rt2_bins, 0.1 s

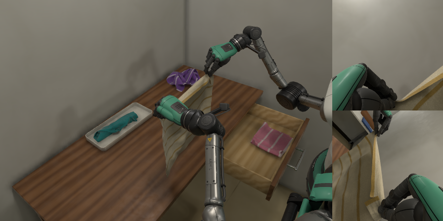R 592 -170 1160, 43 20 -88, 27 90 34, 0, tips 13 45 124, 23 46 124, 6 53 127, -10 43 56, -22 42 51. L 591 165 1171, 64 -11 -76, -75 13 -65, 0, tips 14 -42 125, 23 -51 126, 6 -48 125, -10 -43 56, -22 -42 51. Base. Camera 186 682 1708, 47 -63 -62, -82 -58 -4

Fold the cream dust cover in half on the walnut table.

0 128 128 128 128 128 128 255 128 128 128 128 128 128 128 128 128 128 128 128 128 128 128 128 128 128 128 128 128 255 128 128 128 128 128 128 128 128 128 128 128 128 128 128 128 128 143 129
